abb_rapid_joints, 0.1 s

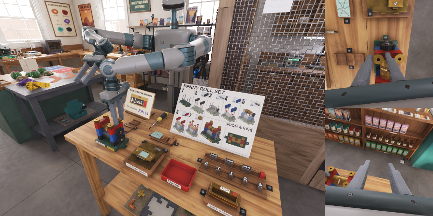R joints 103 42 -106 116 -140 65 84, 754 -180 318, 81 7 -58, 10 -100 1, 48. L joints 88 10 -95 60 -89 84 149, 741 41 145, -1 0 -100, 99 15 -1, 36. Torso joints 804. Base. Camera 1173 557 538, -76 -46 -46, -51 86 -1
T_ROB_R: MoveAbsJ [103.1,42.0,-105.8,115.6,-140.4,65.0,84.4], vmax, fine, tool0;
T_ROB_R: g_MoveTo 48.3;
T_ROB_L: MoveAbsJ [88.0,9.6,-95.4,59.6,-88.5,84.1,148.5], vmax, fine, tool0;
T_ROB_L: g_MoveTo 36.4;
Set_torso [804.1];
Set_base [0.0,0.0,0.0];

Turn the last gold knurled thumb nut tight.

T_ROB_R: MoveAbsJ [103.1,42.0,-105.8,115.5,-140.4,64.9,84.4], vmax, fine, tool0;
T_ROB_L: MoveAbsJ [88.0,9.5,-95.4,59.4,-88.5,84.2,143.9], vmax, fine, tool0;
T_ROB_L: g_MoveTo 0.4;
